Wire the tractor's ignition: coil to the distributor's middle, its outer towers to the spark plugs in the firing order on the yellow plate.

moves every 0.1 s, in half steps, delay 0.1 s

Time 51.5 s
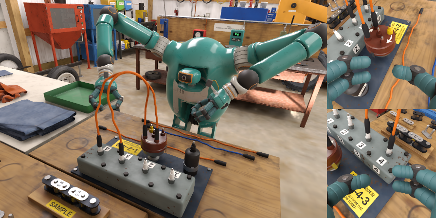C526 R447597440516567427407485466028t500477629i512522630m488522630e432513542 L534596427427568498511515598027t500523630i512478631m488478631e640522450

R522514534524488514500e510484502 L543512507493514475500e514498511
R523512538525488517500e515480500 L545512508490514472500e514498511
R540520546530482524500e523474488 L558522511488514464500e513498510
R554528552536478528500e526478475 L567530512486512458500e510500507
R560532552541478528500e523488463 L570538510484510455500e503502501
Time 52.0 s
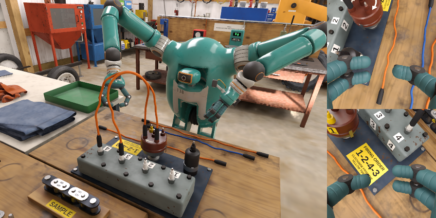C526 R456602452510586449417479448028t500477629i512522630m488522630e437507540 L549601430450587498529519594027t500523630i512478631m488478631e644522453

R562538551542478530500e522502451 L569544508485508452500e497506493
R564540546542478530500e521510438 L566544505485506452500e491510484
R568542544542478530500e526520425 L566546505487506451500e478506481
R572546542542478530500e535528412 L565550504489504452500e466500474
R573548540542478530500e556526400 L563554503489504452500e458506470
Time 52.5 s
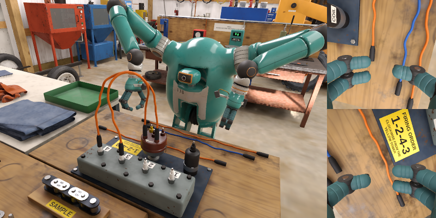C526 R472612465492598482434482428028t500477629i512522630m488522630e445510522 L567612431488599489542516590027t500523630i512478631m488478631e640523449

R574552537542478530500 L561558503491504451500e449512464
R572550533539480529500 L559556504492504453500e440512463
R566544530535482524500 L554550502494502457500e441516465
R553540526529484520500 L545544504495502465500e453530468
R537526519519488513500 L529528502496502476500e470524478
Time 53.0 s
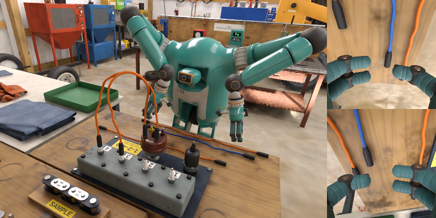C526 R491625475468594513452496412028t500477629i512522630m488522630e469518498 L584627432528594481548503587027t500523630i512478631m488478631e627528440

R523516512512494508500 L519518503498500486500
R509506505
hold
R500500500500500500500
hold
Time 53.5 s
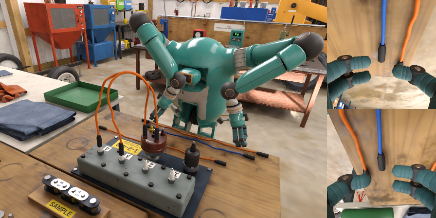C526 R495628478462591519456500410028t500477629i512522630m488522630e473521495 L587629432536591479549500587027t500523630i512478631m488478631e624530438

R498504501 L502504499
R495510502 L505510498
R490520507498498501500 L509518496498500501500
R484532509496498502500 L516528491496502502500
R482540513495498502500 L520536491496502502500e518530496
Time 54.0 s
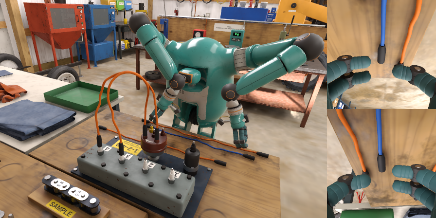C526 R493631479461590518457499410028t500477629i512522630m488522630e473523494 L589632431536591478549501587027t500523630i512478631m488478631e626532438

R480542513495498502500 L522540490496502502500e520538495
R483540512496498502500 L519538489495500502500e515532495
R488536508 L515534493496500502500
R493528503498500501500 L509526496
R496522502 L503522497
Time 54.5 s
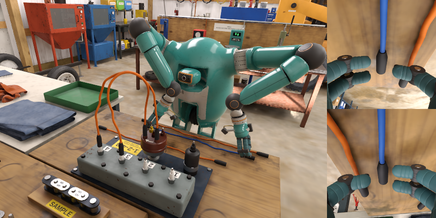C526 R489642481459590514458495410028t500477629i512522630m488522630e473528491 L594643429535590475550505587027t500523630i512478631m488478631e629540436

R499518503 L500518500
R500512500 L500512500
R500508500 L500508500
hold
hold
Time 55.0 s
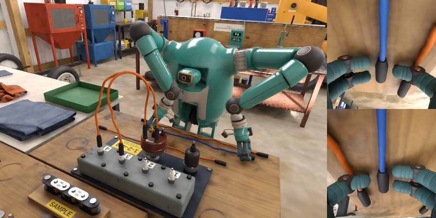C526 R488645481459590514457494410027t500477629i512521629m488522630e473530490 L594645428535590475550505587027t500523630i512479630m488478631e628541436

Rt500502500i500499501m500498500 Lt500497500i500502501m500503500
Rt500504500i500496501m500495500 Lt500494500i500504501m500505500
Lm500505500
Rt500504500m500495500 Li500504501m500505500
Ri500497501m500495500 Lt500497500i500504501m500505500
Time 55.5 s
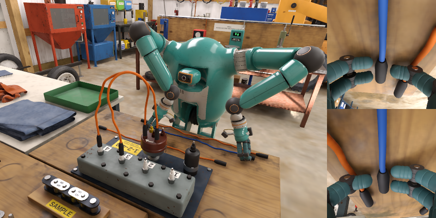C526 R489645481460590514457495410020t500480629i512518629m488517630e473530490 L594645429534591475550505586018t500519630i512482630m488483631e628541436

Rt500503501i500497502m500495501 Lt500497500i500504501m500505500
Rt500503501i500497502m500500501 Lt500496500i500504501m500505500
Rt500504501i500497502m500502500 Li500504501m500505499
Rt500504500i500497502 Lt500501499i500504501m500500499
Rt500504500i500496502 Lt500497498i500501500m500503498
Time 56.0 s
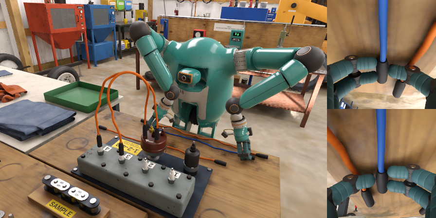C526 R489645481460590514458495410014t500484630i512515629m488515631e473530490 L593645428534591475550505586012t500517630i512487630m488488631e628541436

Rt500501499i500500501m500498499 Lt500488493i500507497m500510495
Rt500509494i500493497m500490496 Lt500481488i500512493m500516491
Rt500517488i500487493m500484492 Lt500478485i500515491m500518489
Rt500520486i500484492m500482490 Li500515492m500519489
hold
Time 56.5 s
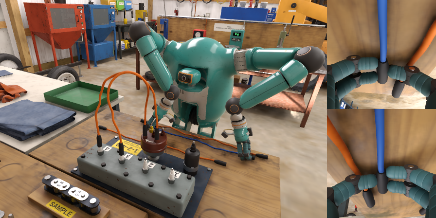C526 R488645481460590513458494410010t500486629i512513629m488515630e473530490 L594645428535591475550505586010t500516629i512488629m488488630e628541436

R500500500 L500498500i500516491m500520488
R500494500t500520485i500484491m500481489 L500492500t500478484
R500482500i500483491 L500480500
R500468500t500518487i500485492m500482490 L500468500t500480486i500515492m500519489
R500462500t500515490i500488494m500485492 L500462500t500483489i500512494m500516491
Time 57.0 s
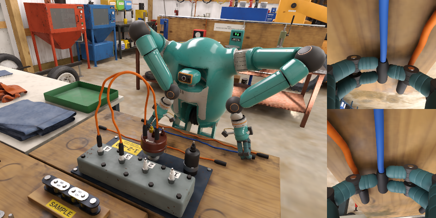C526 R488641481459590514458494410010t500487629i512513630m488514631e472527492 L594641428534591475550505586010t500515630i512489630m488488631e630539437

R500464500e498470516 L501464502
R500472500 L501472502
R500482500 L500482500
R501492502 L500492500
hold
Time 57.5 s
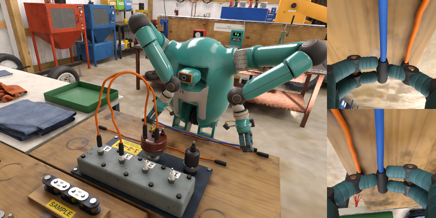C526 R488634481459590514457495410010t500487629i512513630m488514631e472522495 L594635429534591475550505586010t500515630i512489630m488488631e632535439

hold
hold
hold
Le515522500
Le529540500
Le529544502
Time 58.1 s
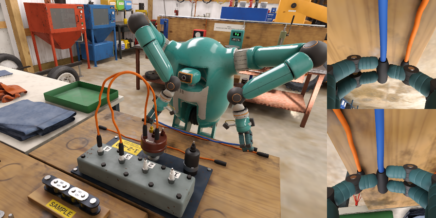C526 R489634481459590514458495410010t500487629i512513630m488514631e472522495 L593634429535591475550505586010t500515630i512489630m488488631e635540439

Le525540502
Le523540503
Le521542504
Le520538504
R500502500 Le517540503
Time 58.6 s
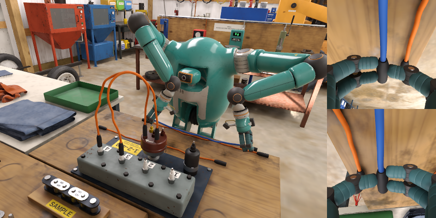C526 R489634481459590514458495410010t500487629i512513630m488514631e472522495 L594634429535591475550505587010t500515630i512489630m488488631e641550440

Le517542503
Le516538506
Le514542507
Le514544507
Le511544506
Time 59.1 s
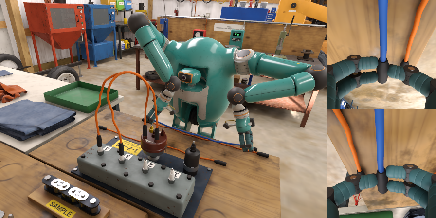C526 R489634481459590514458495410010t500487629i512513630m488514631e472522495 L593634429534591475550505586010t500515630i512489630m488488631e646561442

L502502499e510546507
Le511548510
Le507550510
Le505552511
Le503556512
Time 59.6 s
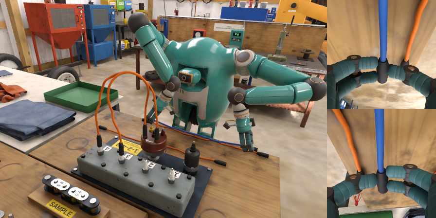C526 R489634481459590514458495410010t500487629i512513630m488514631e471522494 L594634429534591475550505587010t500515630i512489630m488488631e648575444

R499498498499500498500 Le501550513
R501496497496500495500 L498498501502500504500
R502492495494502492500 L495492498502498510500e511486504
R505484487489506485500 L490484498506496517500e520460506
R506476480481508478500 L486478498510496526500e530448513
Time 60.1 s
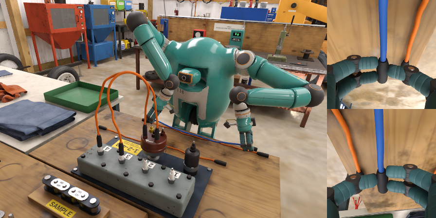C526 R489632479466593510455493411010t500487629i512513630m488514631e468520497 L592633428528593478548506587010t500515630i512489630m488488631e651577447

R507468473476510471500 L480468496512494536500e539444524
R510466469473514464500 L478466495515492544500e543452533
R512460464469514461500 L475462494517492547500e544460539
R513462466468514462500 L475464494517492547500
R513460466467514460500 L475462494515490548500
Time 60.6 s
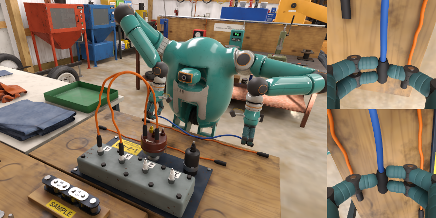C526 R492623470496599486442487420010t500487629i512513630m488514631e451514512 L585624427491599492538511592010t500515630i512489630m488488631e662564455

R512460464469514459500 L477462493515490548500
R510462465469514459500e448512554 L475462494517492547500
R510462465468514462500 L474464492518492549500
R513464466468514462500 L474464492518492549500
R513462466469514459500 L475464494515492548500t500482488i500513493e518498525
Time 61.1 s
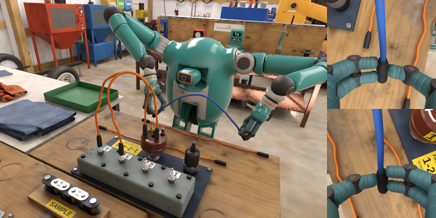C526 R497611458530583453426489433010t500487629i512513630m488514631e435518527 L577612425445583505524510596010t500515630i512489630m488488632e669554465

R513464466469514459500t500516489i500487493 L473466494515490548500t500483488i500512493m500516491e518526520
R512464464468516464500 L473466494516490545500e519552518
R511472466472520467500 L473472494514488542500t500482488i500513493
R510468465472524473500t500518487i500486492m500483490 L469468490511484539500t500483488i500512493
R509464467474530481500t500520486i500484491m500481489 L466464489508480532500
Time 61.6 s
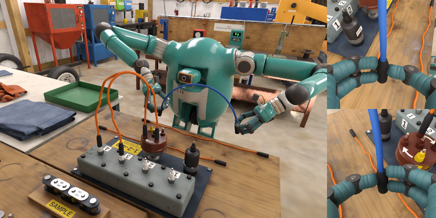C526 R500600448540556427413498451010t500487629i512513630m488514631e421542536 L568602423417555504508505600010t500515630i512489630m488488632e673566470

R508472470480538485500t500518487i500486492m500483490e496568477 L465472490504476524500
R508472470484544489500t500520486i500484491m500481489 L460474485501472517500
R506472469487548495500t500519486i500485491m500482489 L458476484501470513500
R504478470489550496500t500516489i500487493m500485491 L454478481500468511500
R501480473492548497500e548516417 L454478481499470507500t500482488i500513493
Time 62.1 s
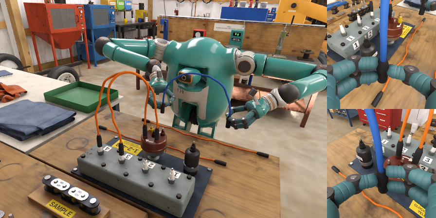C526 R501594441512544411401501486009t500487629i512513630m488514631e425555522 L558596419412544484484503599010t500515630i512489630m488488632e672562469

R499486478496536500500t500518487i500486491m500483490 L465484485500478504500m500517490
R497490484498526501500t500520485i500484490m500481488 L475490487499484503500t500480486i500514492m500518489
R496494486498520501500t500519486m500482489 L477494488499488503500t500481486
R498494486498518501500t500516489i500487493m500484491 L479492492501488502500t500483489i500512494m500516491
R496494482500520500500t500515490i500488493m500485492 L474496490503488501500
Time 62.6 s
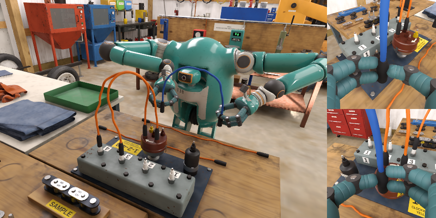C526 R500591437490542410401501512009t500487629i512513630m488514631e434556510 L550593415414542470468503595010t500515630i512489630m488488632e666550463

R491494471500526500500 L456496480500484500500
R487496457499528503500 L442496469500480500500
R483498448501524502500 L436494461501482502500t500482487i500513492m500517490
R481500447500518500500 L436498461500488500500t500483488i500512493m500516491
R481500454500512500500 L442502469500492500500
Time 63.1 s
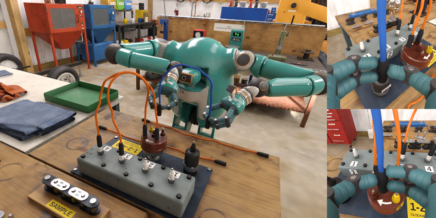C526 R495590424469542415406501534009t500487630i512513630m488514631e443557501 L534592406419542458455503589010t500515630i512489630m488488632e655572450

R485502461500506500500 L454502477
R490500472 L469502485500496500500
R495502485498502501500 L481502491
R498500495
R499500498500500500500
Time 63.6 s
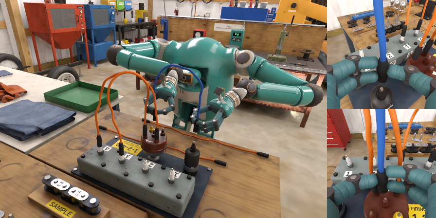C526 R493590419467542415407501537009t500487630i512513630m488514631e444558500 L528593403420542456453503588010t500515630i512489630m488488632e647578444

hold
hold
L500500500
hold
hold
L500498500
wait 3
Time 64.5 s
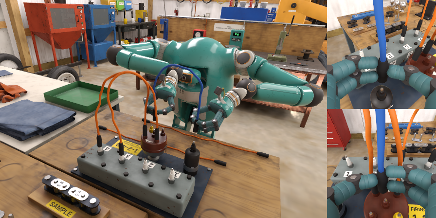C526 R493590419467542415407501537009t500487630i512513630m488514631e444558500 L528592403420542456453503588010t500515630i512489630m488488632e647578444

R500504500 L500504500
R501510502 L500512500
R499522503 L500522500499500498500
R499528503 L500528500
R499530503e500510500 L498530501499500498500
R499528503 L501528502
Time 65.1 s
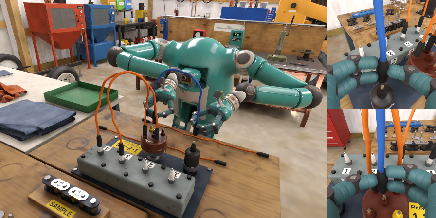C526 R493596419467542415407501537009t500487630i512513630m488514631e444561500 L528598403421542456453503588010t500515630i512489630m488488632e647582445

R499524503 L500524500
R498522501 L500522500
R500520500 L500518500
R500516500 L500516500
R500510500 L500512500
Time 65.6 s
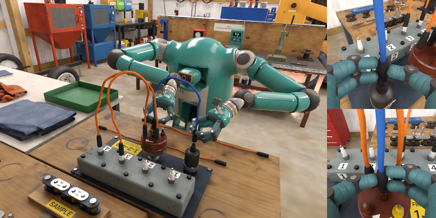C526 R493601420467542415407501537009t500487630i512513630m488514631e444564500 L528603403421542456453504588010t500515630i512489630m488488632e647585446

R500508500 L500508500
hold
hold
hold
R500508500 L500508500
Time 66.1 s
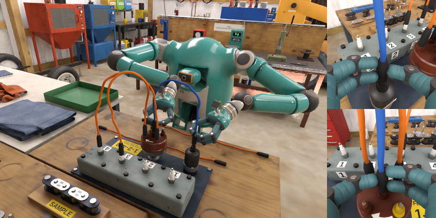C526 R493603420467542415407501537009t500487630i512513630m488514631e444564500 L528605403421542456453504588010t500515630i512489630m488488632e647586446

R500516500 L500518500
R500518500 L498522501
R500522500502500499500t500517488i500486491m500484490 L499526498t500481487i500513492m500518489
R499522498t500519487i500485491m500482489 L501526497t500479485i500515491m500519488
R500524500t500520485i500483490m500480488 L501530497t500478483i500517490m500521486
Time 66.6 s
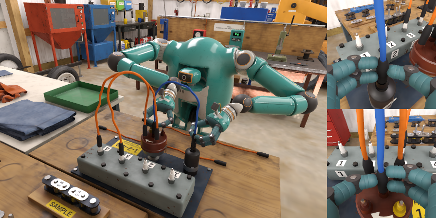C526 R493605420467541415407502537009t500487629i512513630m488514631e445566500 L528607403420541456453504588010t500515630i512489630m488488632e646588447

R500528500 L500532496
R499528498t500520484e503502497 L501530497503500497500m500521487
R500526500e502496495 L501534497
R500528500e502500495 L501536497
hold
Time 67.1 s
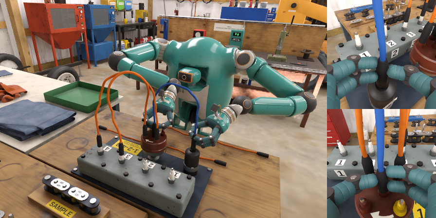C526 R493606419467540415407502537010t500487629i512513630m488515631e445565499 L527608403420541456454504589010t500515630i512488630m488488632e646589447

L501536497
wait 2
R500522500 L501526497
R500516500 L501518497
R500510500 L501510497
R500506500t500516489i500487493m500485492 L501504497t500483488i500513492m500516490
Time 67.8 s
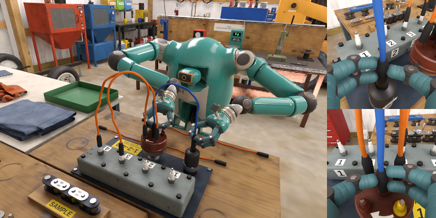C526 R493606419467541415407502537010t500487629i512513630m488515631e445565499 L528608403420542457454504589009t500515630i512489630m488488632e646588447

Rt500506497i500495498m500494498 Lt500494496i500505498m500506497
Rt500499500i500501500m500501500 Lt500501500i500499500m500499500
R500506500t500498500i500502500m500502500 Lt500502500i500498500m500498500
Rt500496500i500503500m500504500 Lt500503500i500497500m500496500
Rt500496500i500504500m500505500 L499504498t500504500i500496500m500495500
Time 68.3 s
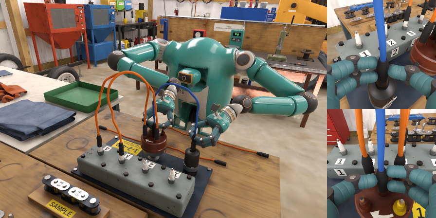C526 R493606420467542415407501537013t500485629i512515631m488516631e445564499 L528608403421543457454504588013t500517630i512487630m488487632e646588447

Rt500492500i500508500m500506500 Lt500508500i500492500m500491499
Rt500494500i500506500m500504499 Lt500506499m500493499
Lt500502499
Ri500501500 Lt500499500
R500504500
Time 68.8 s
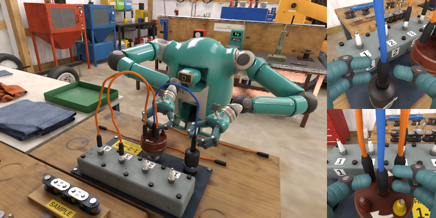C526 R493606420467542415407501537027t500477629i512522631m488522630e445564499 L528608403421543456453504588028t500523629i512479630m488478631e646588447

R502502504 L503504503
R504498509 L509500505
R507488516 L517488508
R511478524 L524478514
R513468534503498501500 L535470519501500497500
R518462545505496502500 L545464526500502496500
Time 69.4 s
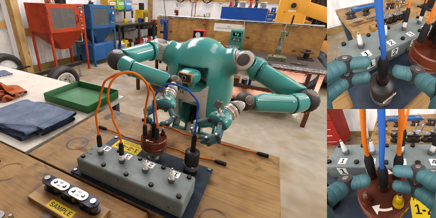C526 R495602424467542415407501536028t500477629i512522631m488522630e444561499 L532604405421543456453504588027t500523630i512478630m488478631e652582449

R521464556511492504500 L558460531500506491500
R520472563516488506500 L567468538500510485500
R511482563524484509500 L567478538498512477500
R498494560530480513500 L560488532499514470500
R484504551535476515500 L548498524502516464500
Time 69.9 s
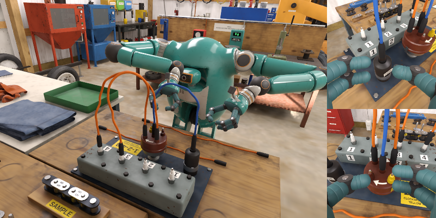C526 R499594440474552419404490525028t500477629i512522631m488522630e440552504 L549596414425554461461511591027t500523630i512478630m488478631e664554459

R471510544540472515500 L537508519502516460500
R462516537541472514500 L527514516504518459500
R456520533542472516500 L522516514504518459500
R450524531540470517500 L514520511503518457500
R445526529540470515500 L508526507503518457500
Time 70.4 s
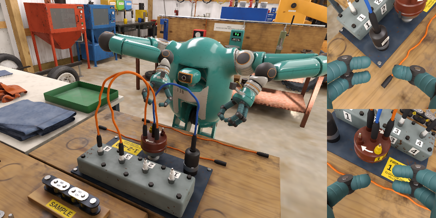C526 R489599452484578439405471488028t500477629i512522631m488522630e430543518 L558599420447581474485521597027t500523630i512478630m488478631e661552456

R440530527541472514500 L503530507503518457500
R437532526542470516500 L501532506501516458500
R435534527540470517500 L500532504501516458500
R433536528540470517500e492492521 L498536505501516458500
R430540525543470518500 L494540505501516458500
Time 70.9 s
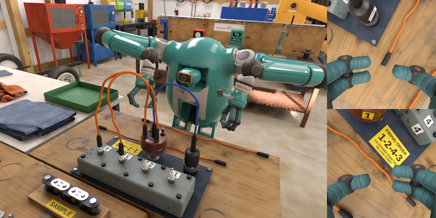C526 R472608460484593468418470452028t500477629i512522631m488522630e425541528 L559608422478596482510521597027t500523630i512478630m488478631e645561442

R427540524543470518500 L491542504501518458500
R425546523540470517500 L488546503503518457500
R422546522540470517500 L486548502501516458500e415516466
R420546523540470517500 L484550503501516458500e413502471
R422546522540470517500 L486550502501516458500e412490476
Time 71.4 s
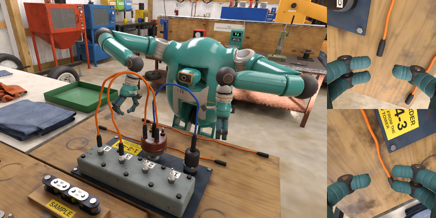C526 R453618466475597497437482424028t500477629i512522631m488522630e424544527 L557619422511598483530513595027t500523630i512478630m488478631e623565432

R429542519536474517500 L487546501501516462500e417488482
R441536515530478513500 L487540501501514469500e429490488
R457524513522484510500 L491528500501510478500e449492494
R474516510514490507500 L496518500501506487500e468494497
R488508503508494503500 L498508501e487496499
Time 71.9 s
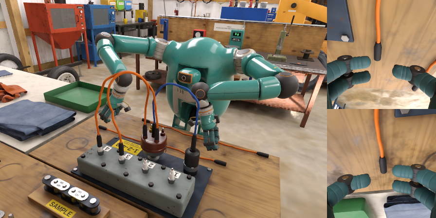C526 R437628471463591517455499411028t500477629i512522631m488522630e425548523 L555629422537591481543501590027t500523630i512478630m488478631e606563429

R496504502503498501500
hold
R500500500
hold
hold
hold
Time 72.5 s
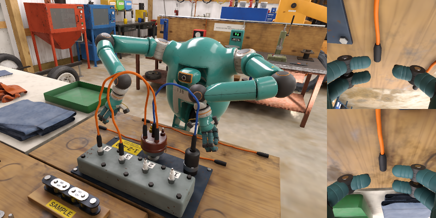C526 R436628472462591518457500410028t500477629i512522631m488522630e426548523 L555629423538591481544500590027t500523630i512478630m488478631e606563429

R499500498
hold
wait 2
R498506501 L504508498
R494516505498500501500 L508516494497500499500e502492499
R486528508496500502500 L514526487496500500500e506488499
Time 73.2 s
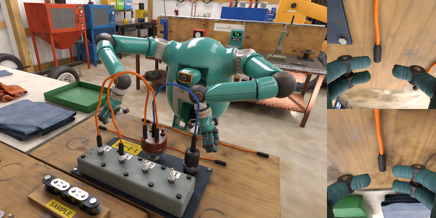C526 R435630472462591518457499410028t500477629i512522631m488522630e425549523 L556631422538591481544501590027t500523630i512478630m488478631e606562429

R481538511496500502500 L517534484496500502500e512498501
R479542512496498502500 L519540483496502502500
R481542511495498502500 L519540483496502502500
R487538510 L512536488496500502500
R494530505498500501500 L507528492
